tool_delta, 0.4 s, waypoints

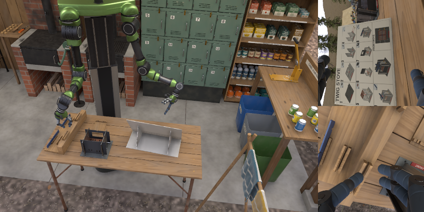R -654 1401 1422, 15 99 2, 91 -15 38, 24, tips 0 -21 145, 12 20 146, -12 20 147. L 110 1406 1678, -60 24 -76, 15 97 19, 126, tips 0 75 145, 12 -74 147, -12 -74 147. Base. Camera 1565, 3 64 77, 100 -4 0

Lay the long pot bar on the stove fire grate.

R553388555508497557501t500499500i500500500m500500500 L500500500 B500500500
